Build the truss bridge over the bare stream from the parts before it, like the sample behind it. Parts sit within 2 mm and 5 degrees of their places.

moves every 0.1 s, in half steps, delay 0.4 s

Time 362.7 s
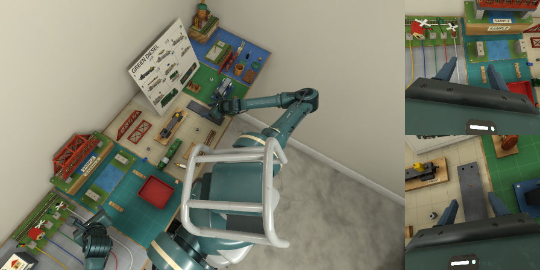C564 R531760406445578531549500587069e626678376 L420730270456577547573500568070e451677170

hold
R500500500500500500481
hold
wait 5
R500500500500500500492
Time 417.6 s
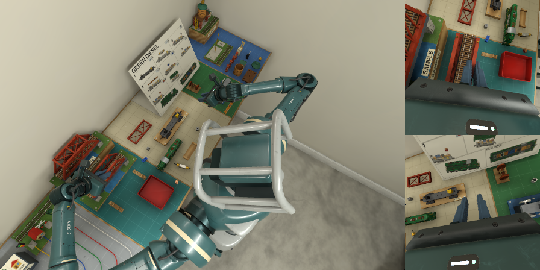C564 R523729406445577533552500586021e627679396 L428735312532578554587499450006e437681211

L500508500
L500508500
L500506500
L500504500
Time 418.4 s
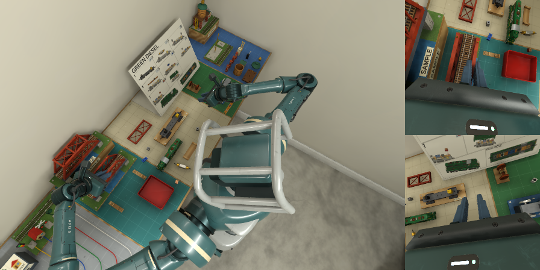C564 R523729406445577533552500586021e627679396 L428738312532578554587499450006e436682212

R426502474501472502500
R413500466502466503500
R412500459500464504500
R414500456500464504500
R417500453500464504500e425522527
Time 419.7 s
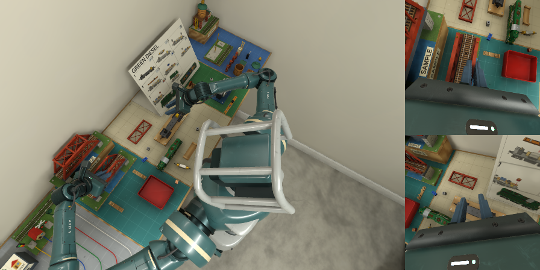C564 R481729384431573494492501600027e590694412 L428738312532578554587499450006e436682212

R438498445499464506500
R440500444500464504500
R439500439499464503500
R445500438498464504500
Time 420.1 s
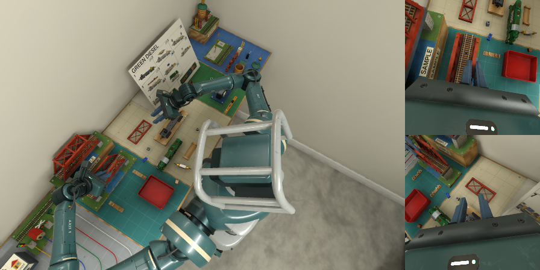C564 R467729371434570474465501594027e574697412 L428738312532578554587499450006e436682212

R453502435498464504500
R460502428498464504500
R467500426498466504500
R472504430498470504500
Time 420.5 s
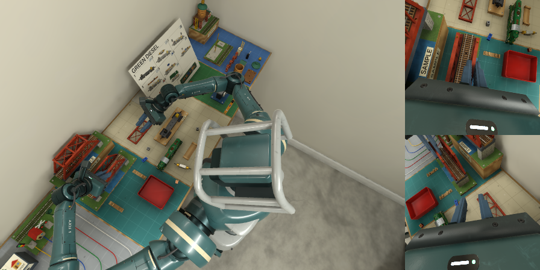C564 R453729358442568456440501580027e556700408 L428738312532578554587499450006e436682212

R475510435497476502500
R477518450498486501500
R483522466500494500500
R491514482
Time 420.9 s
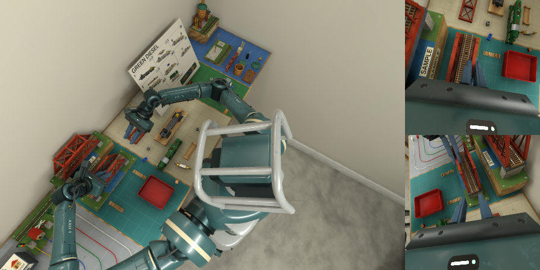C564 R444729343455566440420500560027e539703400 L428738312532578554587499450006e436682212

hold
hold
hold
R490516485501500502500
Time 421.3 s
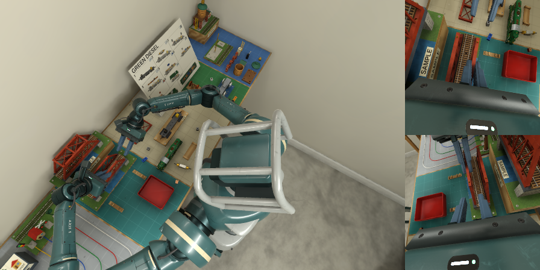C564 R439733331462565434413500550027e530706393 L428738312532578554587499450006e436682212

R481530467
R476536456
R476536456499498503500
R478534462
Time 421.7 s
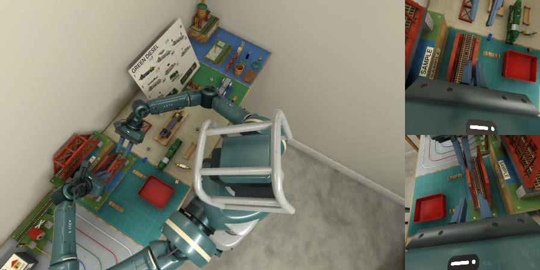C564 R438734330462565434413500550027e530706392 L428738312532578554587499450006e436682212

R482530469
R486524475
R491522482
R495518492
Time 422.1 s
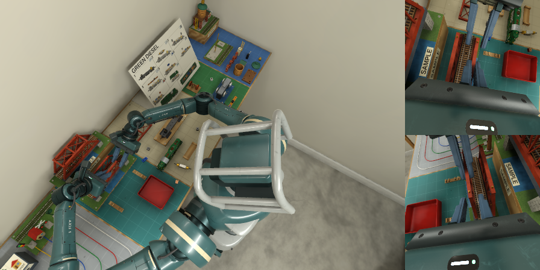C564 R433742321462564433413499549027e525709386 L428738312532578554587499450006e436682212

R497514495
R497512499
hold
hold
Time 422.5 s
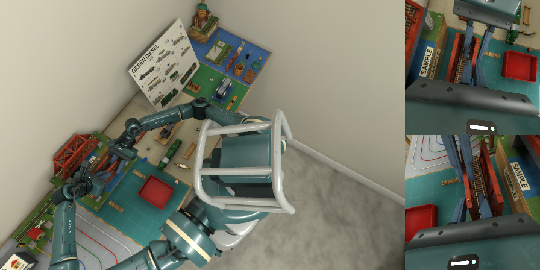C564 R430747316462564433413499549027e522712381 L428738312532578554587499450006e436682212

hold
L500498500
L500494500
L500492500
L498488501
L498486501
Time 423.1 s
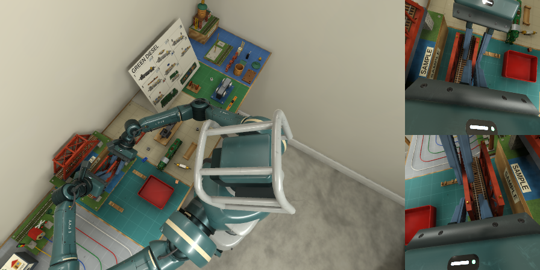C564 R430747315461563433413498549027e522712380 L428738312532578554587500450006e436682212

R504512502 L498486501502500499500
L500484500
L500484500
hold
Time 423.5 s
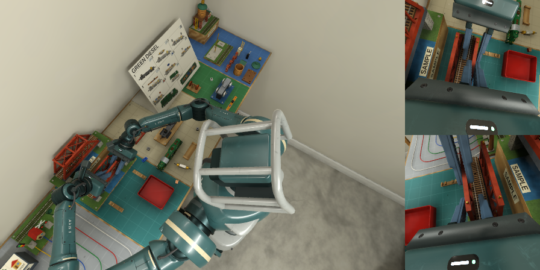C564 R430747315461563433413498549027e522713380 L428738312532578553587499450006e436682212

hold
hold
R506520501
R504524500
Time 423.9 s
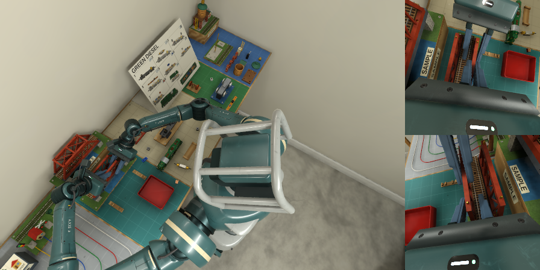C564 R429746316460563433413497549027e522712380 L428737312531579553587499450006e436682213

R504526500
R504528500
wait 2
R507528503 L497486499
R505528504 L497486502
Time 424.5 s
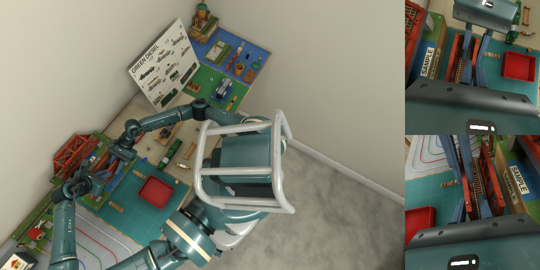C564 R429746315460562433413497549027e522713380 L428737312531579553587499450006e436682213

hold
hold
hold
L498492501
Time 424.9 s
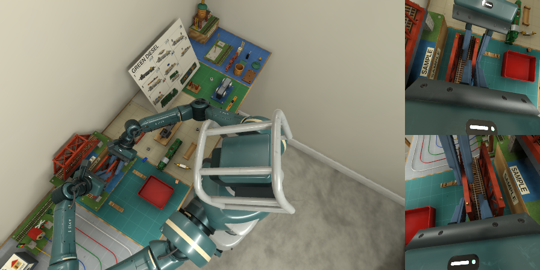C564 R429747315460562433413496549027e522713380 L428738312532578553587499450006e436682213

L497498499
L497500499
L497502499
hold
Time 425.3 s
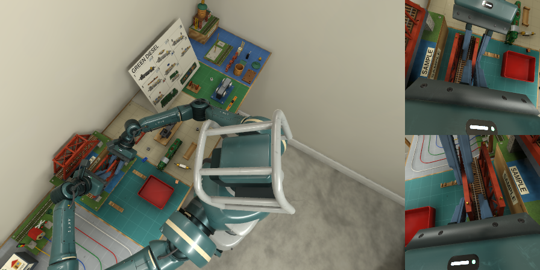C564 R429746315459562433413496549027e522713379 L428737312532578553587498450006e436682213

hold
hold
L502496499502500506500
L505494497505500511500
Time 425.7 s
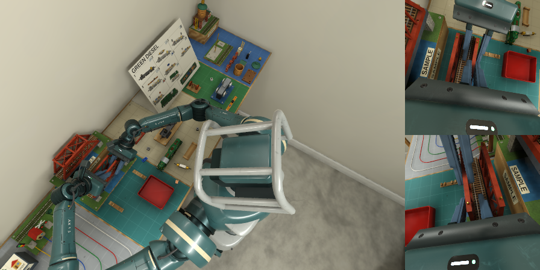C564 R429747315460562433413497549027e522713379 L428738312532577554587499450006e436682213

L506494494507500515500
L506492494509500513500
L504492495508500512500
L503492498505502508500
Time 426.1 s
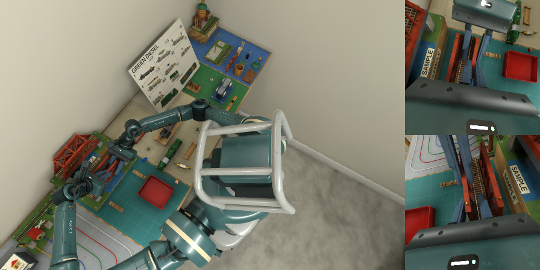C564 R429747315460562433413497549027e522713379 L428738312530578555587502450006e436682212

L499492498500502500500
L496492500496500491500
L494492502492500484500
L492492503490500480500
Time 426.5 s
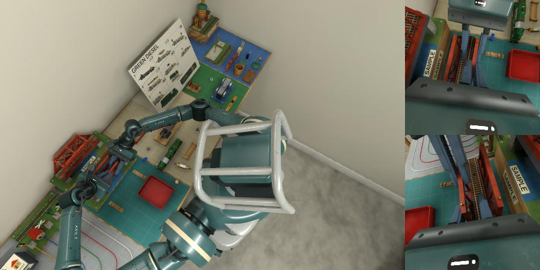C564 R429747315460562433413497549027e522713379 L429738311522577559586513451006e438682208

L491492504491500482500
L492492503493500485500
L497494499499500498500
L503494498504500509500
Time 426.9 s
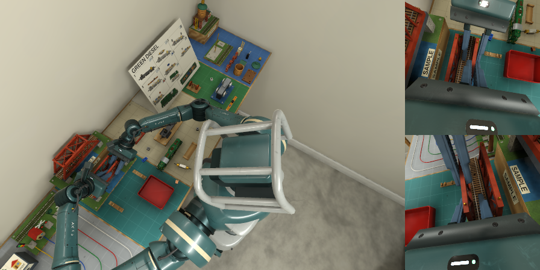C564 R429747315460562433413497549027e522713379 L428738312529578556587503450006e437682210

L507494496509500518500
L508492495511500521500e515492469
L506492494511500517500
L504492495509500511500
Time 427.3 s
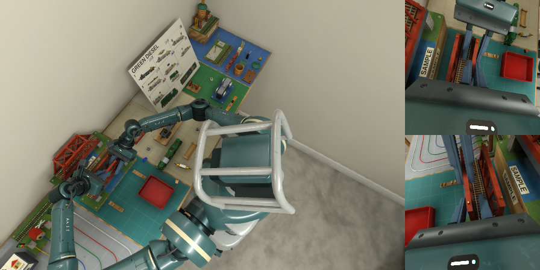C564 R429747315460562433413497549027e522713379 L428738312534577554587497450006e435682214

L499492498504500502500
L496492500497500492500
L492492503492500484500
L491492504490500480500
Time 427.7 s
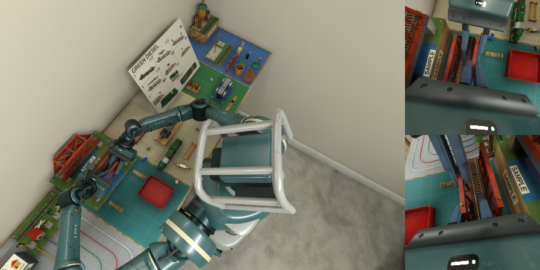C564 R429747315460562433413497549027e522713379 L429738311523577559586512451006e438682209

L491492504491500482500
L491486501493500485500
L497486499498500497500
L501488497503500505500
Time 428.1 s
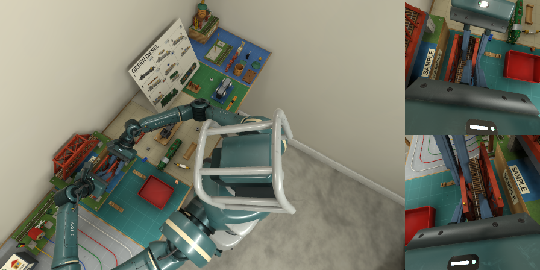C564 R429747315460562433413497549027e522713379 L428738312529578556587503450006e437682210

L502490496504500507500
L501490497503500505500
hold
hold
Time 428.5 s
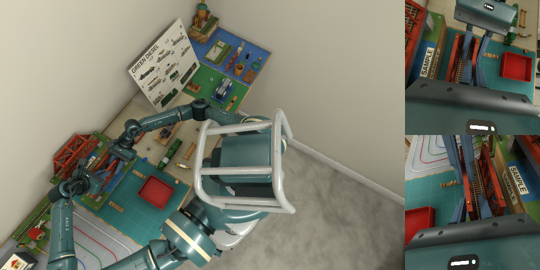C564 R429746315459562433413496549027e522713379 L427737312534578553587496450006e435682214

R510532501
R512534500 L498490497503500501500
R513536499 L500490496506500506500
R512538500 L504490495510500512500
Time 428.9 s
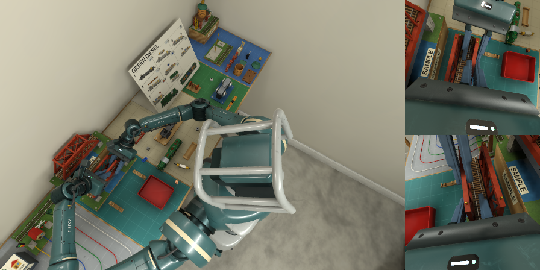C564 R429746315459562433413496549027e522713379 L428737312532578554587499450006e436682213

R510538501 L506488494511500517500
L506486494514500517500
L504488495511500514500
L502486496
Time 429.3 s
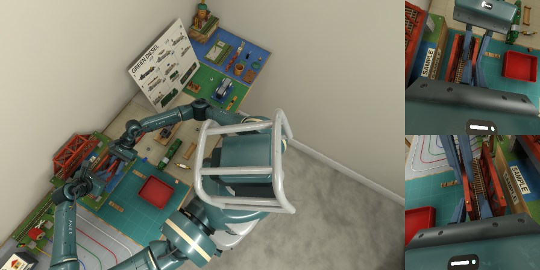C564 R430747315459561432413496549027e522713380 L428737312529578555587503450006e436682212

L497486499500500496500
L492486503493500485500
R508534502 L490496499487500480500
L489508502485500476500
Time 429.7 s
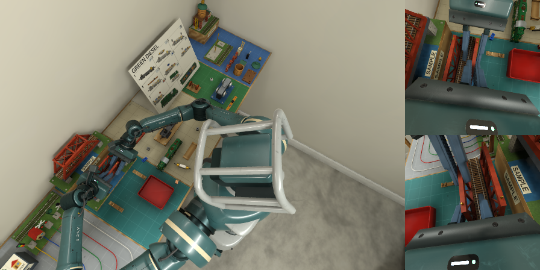C564 R430747315459561432413496549027e522713380 L430737311520577561586516451006e439682206

Re498506497 L491512504488500482500e483496532
L493510504492500488500
L498508501500500500500
L505506497509500513500
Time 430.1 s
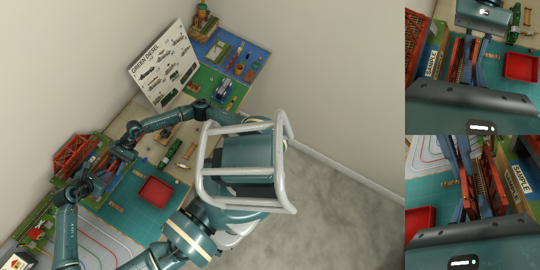C564 R430747315459561433413496549028e522713380 L428735312528577557587504450006e438682209

L507504493512500523500
L507502493514500525500
L505502497511500517500
L502502499505500508500
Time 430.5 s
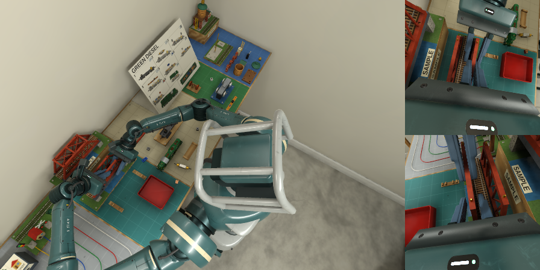C564 R430747315459561433413496549027e522714380 L428736312532578554587499450006e436681213

L497502502497500495500
L491500504490500485500
L487500506489500479500
L487502506488500477500
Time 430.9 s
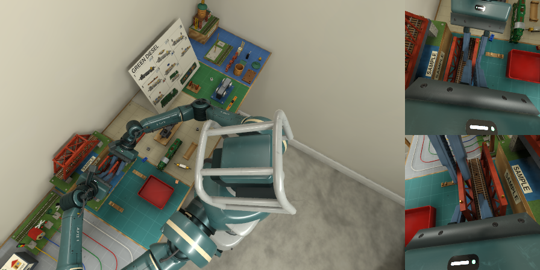C564 R430747315459561433413496549028e522714380 L430736311520576561586517451006e440682206

L490502507490500480500
L493502504492500488500
L497502502498500497500
L500500500502500503500
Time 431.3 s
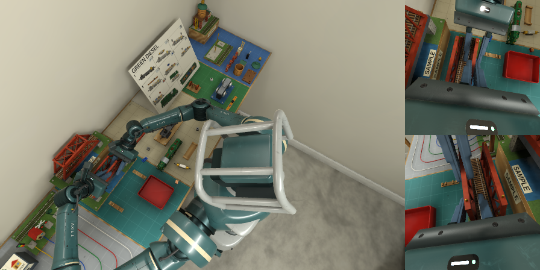C564 R430747315459561433413496549028e522714380 L428736312529577556587504451006e438681210

L499500498503500505500
L499500498503500505500
hold
hold
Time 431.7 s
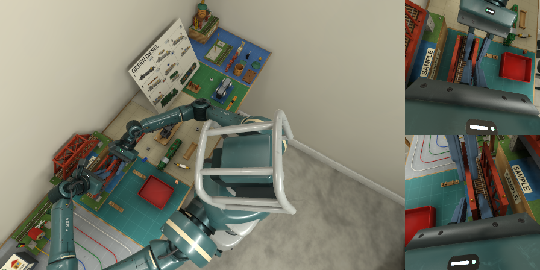C564 R430747315459561433413496549028e522713380 L428736312534578553587496450006e435682214

hold
hold
hold
L494504502
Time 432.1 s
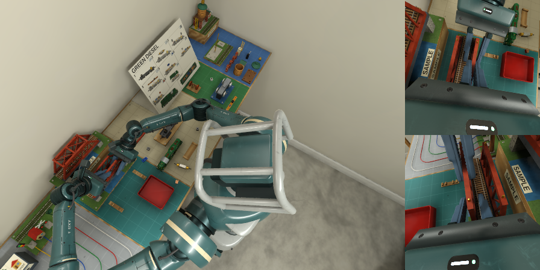C564 R430747315459561433413496549028e522713380 L428736312532578554587499450006e436682212

hold
L496504500
hold
hold
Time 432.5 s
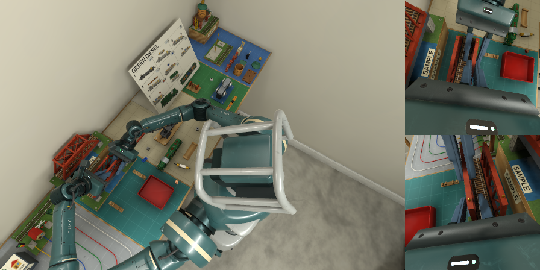C564 R430747315459561433413496549028e522713380 L428736312532578554587499450006e436682212

R503516505
R503498508
R505486516
R509474525
R518462536
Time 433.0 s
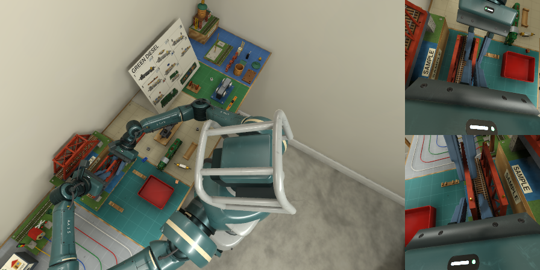C564 R430747315459562433413496549028e522713380 L427736312532578554587499450006e436682212

R528454551
R537444564
R541440571
R543440574500502500500
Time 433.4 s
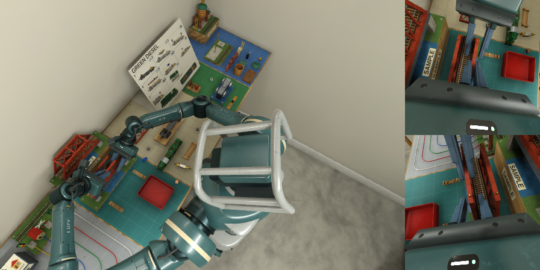C564 R432743319461564433413498549027e523711382 L427736312532578554587499450006e436682212

R548444574500506500500
R555454574501514497500
R564466573501524497500
R569480570502530496500e596476550 L503500501
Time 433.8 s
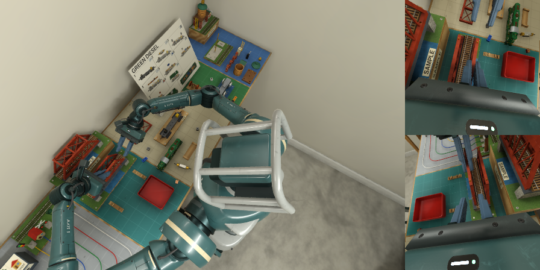C564 R440731333461564434413498549027e531706393 L427736312532578554587499450006e436682212

R570486567502534496500 L504498500
R571488566502536496500 L503498498
R570490564502536496500 L503500498
R570492564502536496500 L503500498
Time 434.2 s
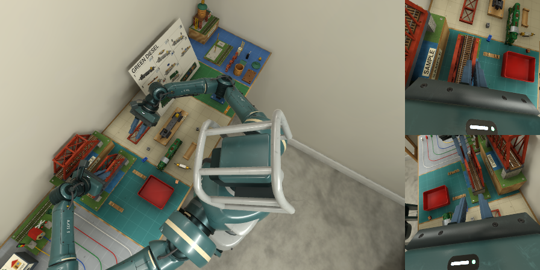C564 R453721350453565440421499561027e547701404 L427736312532578554587499450006e436682212

R571494566502536496500
R572498568502536496500 L502498499
R571500566501536497500
R572504568500536496500
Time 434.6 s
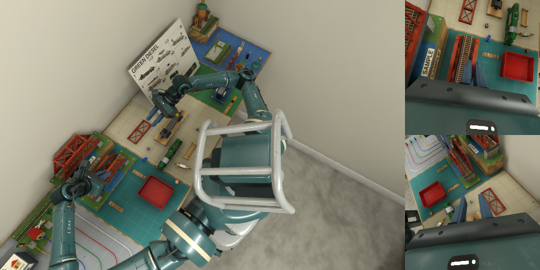C564 R469719364440568457441499581027e570696412 L428736312532578554587499450006e436682212

R574508566501536494500
R574510566501536494500
R574512566500536496500
R575516568500536496500
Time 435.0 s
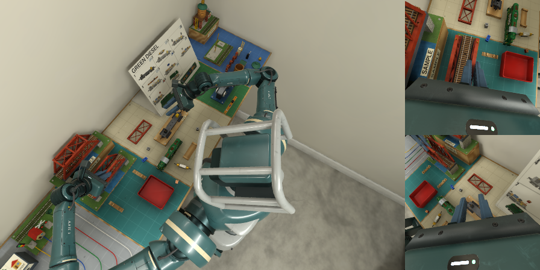C564 R485718379432569476466500594027e592691412 L428736312532578554587499450006e437682211

R574518566500536496500
R576520565500536496500
R576520565500536496500
R577520567500536496500e553476454
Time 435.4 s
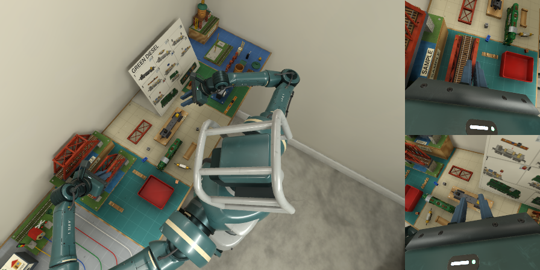C564 R502721394430572496494501600027e613686405 L428736312532578554587499450006e437682211

R578520566500536496500e546480453
R577518564500536496500
R570518560500532496500 L500500500
R558516548500526496500
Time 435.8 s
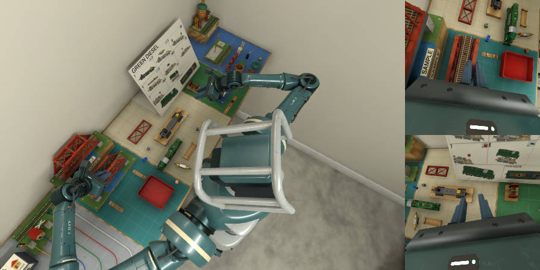C564 R519725409434574514522501598027e629678395 L428736312532578554587499450006e437682211

R538510533501518497500
R520504516500510500500
R505502504
hold
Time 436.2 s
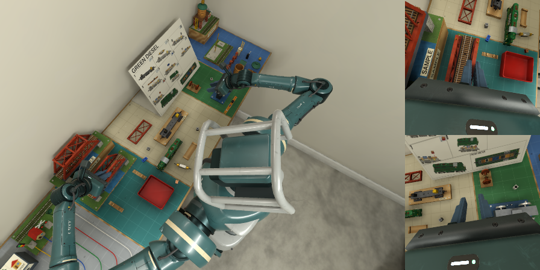C564 R535729423442576530546500589027e637674385 L428736312532578554587499450006e437682211

hold
hold
hold
L503498501
hold
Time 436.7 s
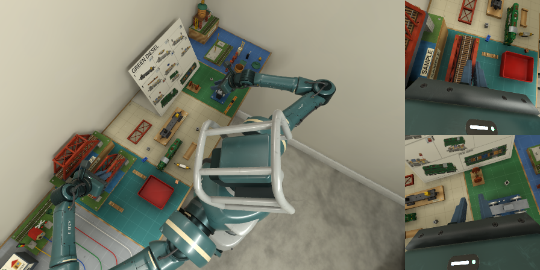C564 R539730426444576533552500586027e639672383 L428736312532578554587499450006e437682211

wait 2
L502502499501500502500
L504506500500502504500
L503508501
L500510500
L499512498
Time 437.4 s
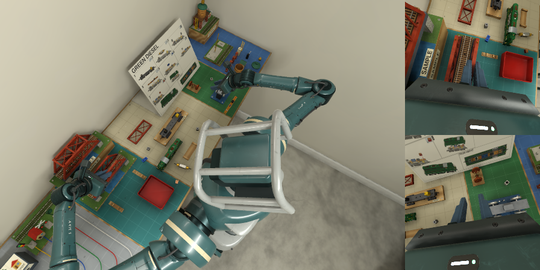C564 R539730426444576533552500586027e639672383 L429736312532578554587499450006e437682211

L500512500e497498499
L500506500e498496501
Le498496501
hold
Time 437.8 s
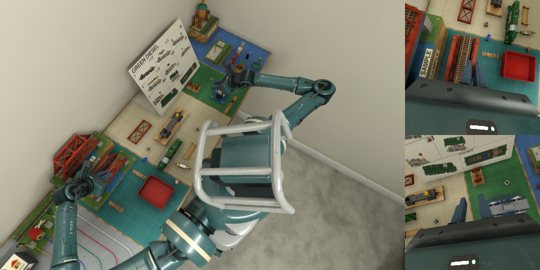C564 R539730426444576533552500586027e639672383 L429737312531578554586501450006e437682211

hold
L500502500498500501515
hold
L500500500
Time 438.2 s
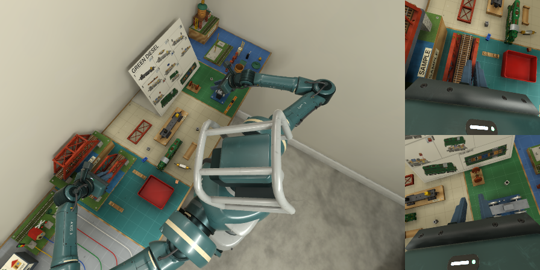C564 R539730426444576533552500586027e639672383 L429738312531577555586501450006e437682211

hold
hold
hold
hold
